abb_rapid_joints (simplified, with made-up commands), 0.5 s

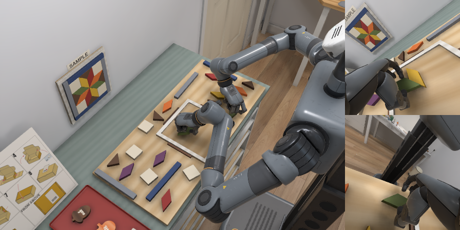R joints 42 60 -56 118 104 -90 -94, 375 -145 45, 0 1 -100, -91 42 0, 25, tips 17 18 108, 27 75 109, 6 44 75, -13 40 66. L joints 32 45 -62 123 11 -85 80, 499 76 57, 0 0 -100, -100 -7 0, 17, tips 17 -22 108, 26 -68 109, 6 -45 63, -14 -43 56. Torso joints 675. Camera 133 831 1181, 31 -55 -77, -86 -50 1
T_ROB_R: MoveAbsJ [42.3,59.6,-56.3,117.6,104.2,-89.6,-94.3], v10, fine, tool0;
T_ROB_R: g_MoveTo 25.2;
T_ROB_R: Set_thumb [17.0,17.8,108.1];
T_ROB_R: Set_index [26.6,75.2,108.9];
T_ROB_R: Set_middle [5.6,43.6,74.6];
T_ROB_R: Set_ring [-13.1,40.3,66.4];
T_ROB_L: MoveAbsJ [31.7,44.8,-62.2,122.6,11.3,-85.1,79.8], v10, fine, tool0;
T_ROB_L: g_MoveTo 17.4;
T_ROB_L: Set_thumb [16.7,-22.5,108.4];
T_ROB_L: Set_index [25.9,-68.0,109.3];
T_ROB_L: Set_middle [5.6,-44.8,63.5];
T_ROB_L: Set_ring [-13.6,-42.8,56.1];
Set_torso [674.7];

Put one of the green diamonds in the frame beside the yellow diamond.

T_ROB_R: MoveAbsJ [42.0,59.4,-56.6,117.3,103.8,-89.4,-94.7], v10, fine, tool0;
T_ROB_R: Set_thumb [17.0,17.6,108.1];
T_ROB_R: Set_index [26.3,74.7,109.3];
T_ROB_R: Set_middle [5.6,43.6,74.7];
T_ROB_R: Set_ring [-13.2,39.8,66.4];
T_ROB_L: MoveAbsJ [30.0,44.6,-61.9,122.3,11.2,-83.5,81.0], v30, fine, tool0;
T_ROB_L: g_MoveTo 2.5;
T_ROB_L: Set_thumb [17.8,-29.5,106.0];
T_ROB_L: Set_index [24.9,-60.5,106.2];
T_ROB_L: Set_middle [5.6,-44.9,63.5];
T_ROB_L: Set_ring [-13.4,-42.9,56.0];
